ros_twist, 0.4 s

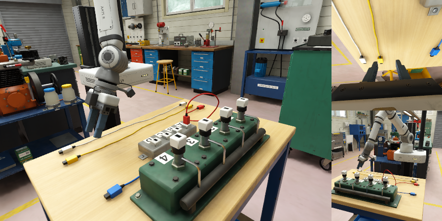R 485 -363 87, -1 -46 -89, 100 -2 0, 46. Base. Camera 1015 -578 357, -65 66 -38, 72 69 -5

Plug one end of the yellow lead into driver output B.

twist: {linear: {x: -0.056, y: -0.108, z: -0.063}, angular: {x: -0.69, y: 0.01, z: 0.01}}
gripper: {position: 0.046}
cmd_vel: {linear: {x: 0.000, y: 0.000}, angular: {z: 0.000}}
